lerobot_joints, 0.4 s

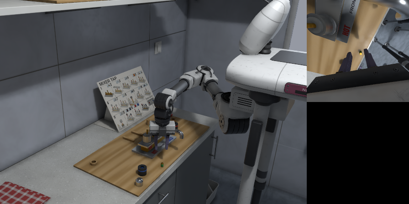R joints 49 103 -82 141 -76 85 148, 516 118 95, 0 -1 -100, -82 -57 0, 36. Torso joints 597. Base. Camera -73 1123 801, 50 -78 -39, -84 -55 3
{"j1.pos": 49.0, "j2.pos": 103.2, "j3.pos": -82.3, "j4.pos": 141.0, "j5.pos": -75.8, "j6.pos": 84.9, "j7.pos": 147.7, "grip.pos": 33, "t1.pos": 596.8, "forward.pos": 0.0, "left.pos": 0.0, "turn_left.pos": 0.0}

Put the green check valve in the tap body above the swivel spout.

{"j1.pos": 43.0, "j2.pos": 101.1, "j3.pos": -88.7, "j4.pos": 143.4, "j5.pos": -81.9, "j6.pos": 81.7, "j7.pos": 150.0, "grip.pos": 23, "t1.pos": 596.8, "forward.pos": 0.0, "left.pos": 0.0, "turn_left.pos": 0.0}
